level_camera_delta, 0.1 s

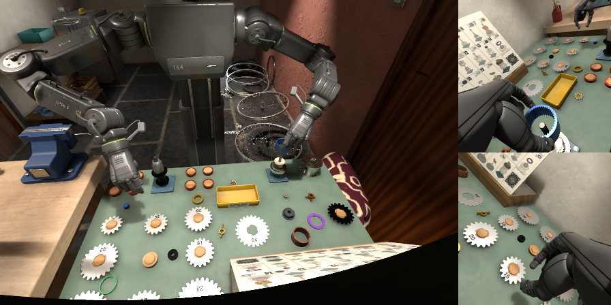R -256 472 387, 12 99 4, 37 -1 -93, 10, tips 13 23 105, 13 55 105, 5 37 62, -9 34 55, -18 33 50. L 182 442 543, -32 94 14, 40 0 92, 30, tips 13 -9 105, 13 -66 105, 5 -38 52, -9 -35 47, -18 -35 43. Base. Camera 1404, 0 66 75, 100 0 0

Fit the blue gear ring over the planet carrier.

R500500500500500500501t500500500i500500500m500500499r500500499l501500499 L500535500500500500484t501485498i502516497m500500500r500500500l500500500 B500500500
